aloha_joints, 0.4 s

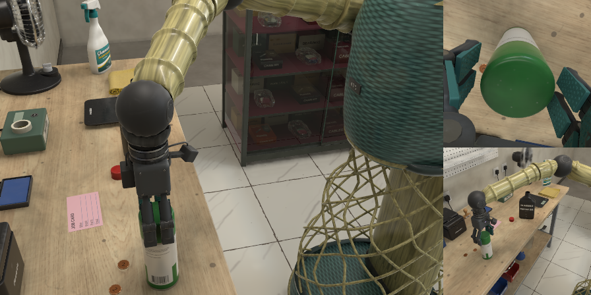R joints 109 -14 68 58 120 79 -115, 776 352 155, 1 1 -100, 0 100 1, 83. Torso joints 662. Camera 808 961 716, -20 -81 -56, -97 24 1
[1.901, -0.236, 1.195, 1.010, 2.090, 1.374, -2.004, 0.74, 0.662]

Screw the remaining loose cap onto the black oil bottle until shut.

[1.959, -0.183, 1.231, 1.034, 2.109, 1.431, -1.998, 0.47, 0.662]
